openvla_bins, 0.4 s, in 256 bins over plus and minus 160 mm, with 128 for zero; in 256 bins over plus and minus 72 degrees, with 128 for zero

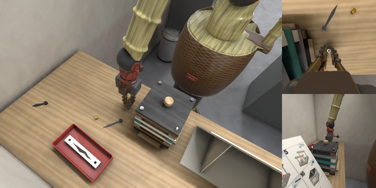R -61 40 757, -8 54 84, -86 -46 21, 12. Base. Camera 695, 8 -55 -83

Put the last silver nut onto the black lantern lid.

138 93 69 131 107 96 13 128 128 128
